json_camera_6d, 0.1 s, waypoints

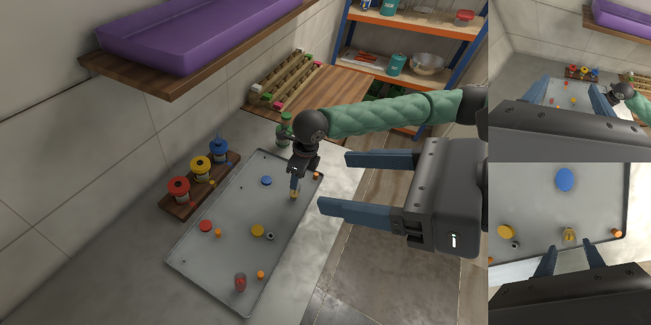R 166 53 800, 1 69 73, 54 -62 58, 50. L 118 22 305, -72 -4 69, 57 -61 56, 75. Base. Camera 725, -1 -69 -73
{"right": {"position": [0.166, 0.053, 0.800], "rotation": [-0.843, -0.389, 0.372, 0.538, -0.616, 0.576], "gripper": 0.050}, "left": {"position": [0.118, 0.022, 0.305], "rotation": [-0.400, -0.794, -0.459, 0.568, -0.607, 0.555], "gripper": 0.075}, "base": [0.000, 0.000, 0.000]}

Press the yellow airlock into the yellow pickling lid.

{"right": {"position": [0.166, 0.075, 0.823], "rotation": [-0.838, -0.389, 0.382, 0.545, -0.615, 0.570], "gripper": 0.050}, "left": {"position": [0.118, 0.022, 0.305], "rotation": [-0.399, -0.794, -0.459, 0.569, -0.607, 0.555], "gripper": 0.075}, "base": [0.000, 0.000, -0.001]}
